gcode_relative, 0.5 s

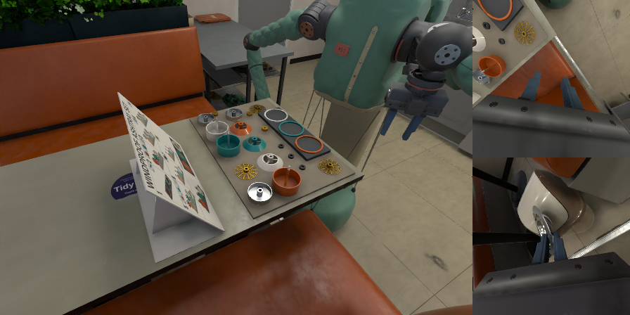R 276 -404 365, 77 3 -64, -47 -66 -59, 10. L 510 333 986, 0 0 -100, -41 91 0, 41. Base. Camera 1152 432 1351, -49 -55 -68, -75 66 1

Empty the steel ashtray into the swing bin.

T1 G91 G1 X36.9 Y-12.9 Z-12.5 A-15.0 B2.3 C12.9 S5.6
T2 G91 G1 X-0.1 Y0.1 Z0.0
